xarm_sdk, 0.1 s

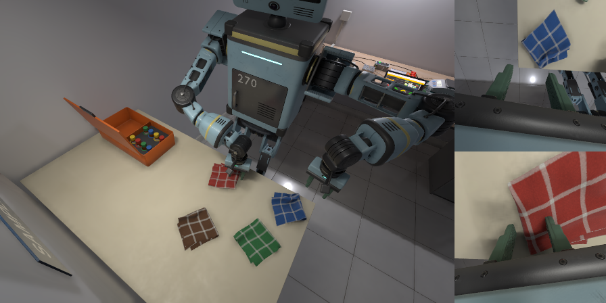R 319 67 20, 0 -1 -100, 28 -96 1, 48. L 336 389 221, -7 2 -100, -18 -98 -1, 54. Base. Camera 850 306 831, -58 -33 -74, -54 84 6
right.set_servo_cartesian([318.8, 66.8, 20.1, 179.5, 0.4, 16.5])
right.set_gripper_position(373)
left.set_servo_cartesian([336.5, 389.5, 221.2, -179.4, 4.0, -10.2])
left.set_gripper_position(419)
base.move(0.0, 0.0, 0.0)

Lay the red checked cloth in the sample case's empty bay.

right.set_servo_cartesian([318.8, 66.8, 16.1, 179.5, 0.3, 16.5])
left.set_servo_cartesian([336.4, 389.5, 221.2, -179.4, 4.1, -10.2])
base.move(0.1, 0.1, 0.0)
